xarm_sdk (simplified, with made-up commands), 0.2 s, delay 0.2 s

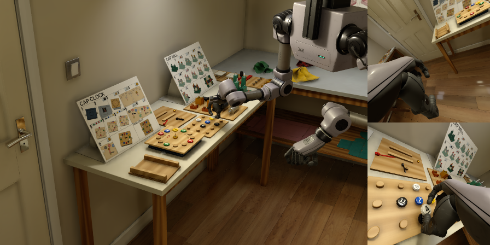R 298 -410 58, 0 0 -100, -17 -99 0, 13, tips 15 26 109, 22 64 110, 5 44 67, -12 41 60, -27 39 54. L 420 330 173, 0 0 -100, -87 50 0, 28, tips 16 -17 109, 24 -76 110, 5 -43 74, -11 -40 66, -27 -38 59. Base. Camera 1546 1363 1037, -47 -78 -42, -86 51 0
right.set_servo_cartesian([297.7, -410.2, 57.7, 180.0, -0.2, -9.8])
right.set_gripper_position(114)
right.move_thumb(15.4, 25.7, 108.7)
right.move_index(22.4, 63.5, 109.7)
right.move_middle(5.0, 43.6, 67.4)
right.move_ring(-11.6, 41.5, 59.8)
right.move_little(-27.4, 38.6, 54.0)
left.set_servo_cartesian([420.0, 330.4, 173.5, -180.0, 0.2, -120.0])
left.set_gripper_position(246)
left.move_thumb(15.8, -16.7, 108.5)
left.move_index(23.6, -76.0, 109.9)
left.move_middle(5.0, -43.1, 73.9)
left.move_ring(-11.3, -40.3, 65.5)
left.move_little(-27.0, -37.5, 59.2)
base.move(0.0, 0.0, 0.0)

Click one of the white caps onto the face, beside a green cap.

right.set_servo_cartesian([402.2, -373.0, 66.0, 180.1, 0.2, -25.1])
right.set_gripper_position(0)
right.move_thumb(16.4, 34.7, 105.8)
right.move_index(21.9, 55.1, 106.3)
right.move_middle(5.0, 44.8, 64.1)
right.move_ring(-11.5, 42.2, 58.2)
right.move_little(-27.4, 39.8, 51.7)
left.set_servo_cartesian([419.8, 330.2, 173.4, -180.0, 0.1, -120.0])
left.set_gripper_position(244)
left.move_thumb(15.9, -17.5, 108.4)
left.move_index(24.1, -76.0, 109.9)
left.move_middle(5.0, -43.1, 74.0)
left.move_ring(-11.5, -40.3, 65.6)
left.move_little(-27.3, -37.7, 59.1)
base.move(-0.1, 0.0, 0.0)
